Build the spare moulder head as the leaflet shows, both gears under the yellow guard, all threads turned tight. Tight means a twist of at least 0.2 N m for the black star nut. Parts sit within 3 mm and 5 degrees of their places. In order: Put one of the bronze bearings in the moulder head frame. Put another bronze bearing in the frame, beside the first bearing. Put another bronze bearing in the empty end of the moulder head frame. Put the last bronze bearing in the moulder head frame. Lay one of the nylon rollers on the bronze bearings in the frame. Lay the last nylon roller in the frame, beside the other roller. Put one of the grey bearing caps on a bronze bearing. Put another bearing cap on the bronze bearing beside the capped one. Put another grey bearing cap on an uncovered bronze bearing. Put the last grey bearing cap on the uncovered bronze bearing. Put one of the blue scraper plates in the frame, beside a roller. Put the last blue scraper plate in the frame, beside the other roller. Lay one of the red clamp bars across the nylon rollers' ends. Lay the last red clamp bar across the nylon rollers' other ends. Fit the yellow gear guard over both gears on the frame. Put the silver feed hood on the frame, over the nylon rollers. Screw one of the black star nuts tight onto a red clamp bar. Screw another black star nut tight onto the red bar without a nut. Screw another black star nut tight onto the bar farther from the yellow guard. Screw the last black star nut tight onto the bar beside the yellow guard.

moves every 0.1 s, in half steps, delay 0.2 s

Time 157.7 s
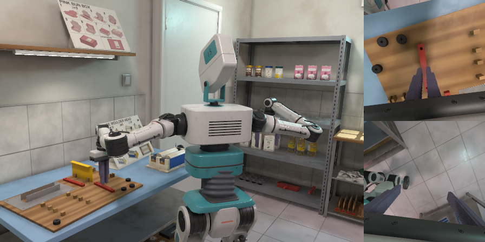C511 R634616684500600500595500532128e677581633 L407646596500600500437500422017e439576528

L500506500
L500508500
L500516500
L499522498
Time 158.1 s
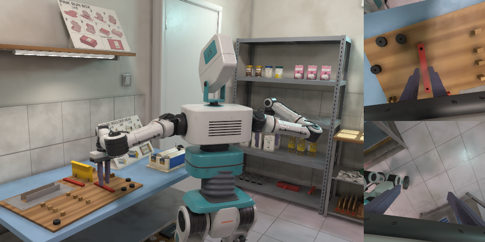C511 R634616684500600500595500532128e677581633 L407648596500600500437500422026e439576528

L499516498
hold
hold
hold
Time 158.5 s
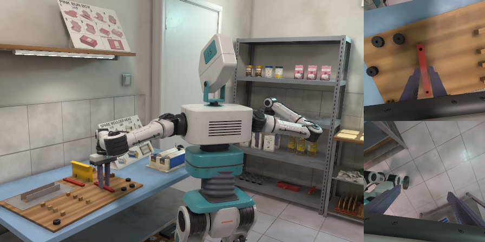C511 R634616684500600500595500532128e677581633 L407651596500600500437500422026e439576528

L500500500500500500474
hold
hold
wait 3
L500494500
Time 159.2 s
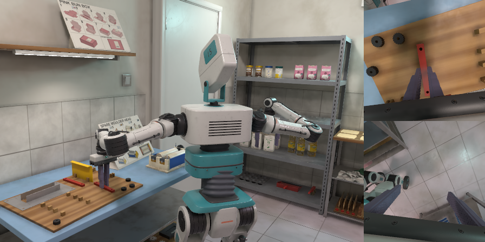C511 R634616684500600500595500532128e677581633 L407651596500600500437500422017e439576528

L501482502
L509468511e497502502
L519454525e489504509
L532452546e473500523
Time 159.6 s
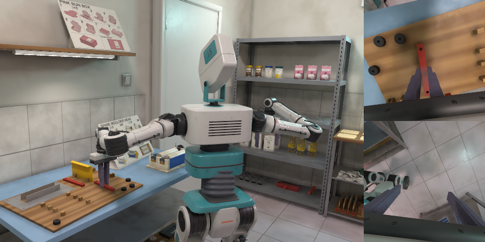C511 R634616684500600500595500532128e677581633 L407649596500600500437500422017e439576528

L547464565e456494538
L558476579500498500500e446494551
L563478585
L564478587
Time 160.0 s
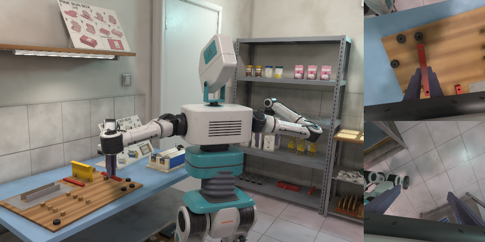C511 R634616684500600500595500532128e677581633 L416640607499600500437499422017e433576533

L564480587
L564480587500498497500
L562478588
L562478588502498499500
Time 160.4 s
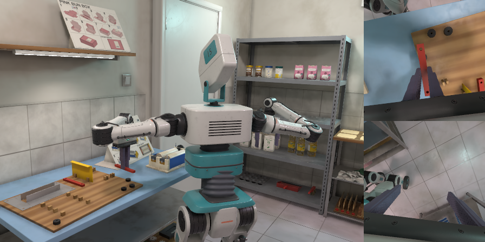C511 R634616684500600500595500532128e677581633 L430636626499600499438499422017e420572550

L561480589
L561480589
L561478589e492466622
L559478591e504464620
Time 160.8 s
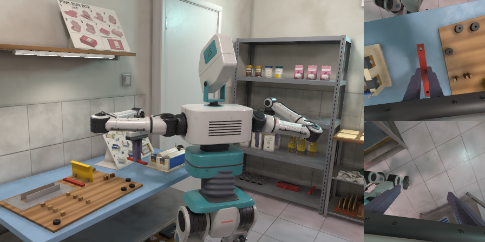C511 R634616684500600500595500532128e677581633 L443631645500600499439499421017e410566575

L558478589502498499500e515468615
L560480588e524474610
L559480591e533474606
L562486591503500500500e539484604
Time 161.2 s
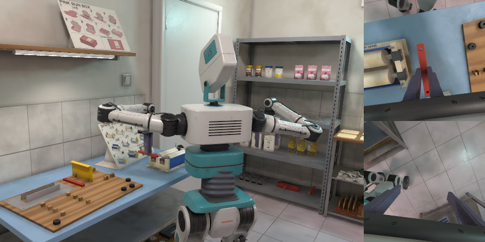C511 R634616684500600500595500532128e677581633 L456627665500600499440499420017e410559602

L562494588e547486598
L562500588e553490593
L562500588
L565500589502498499500
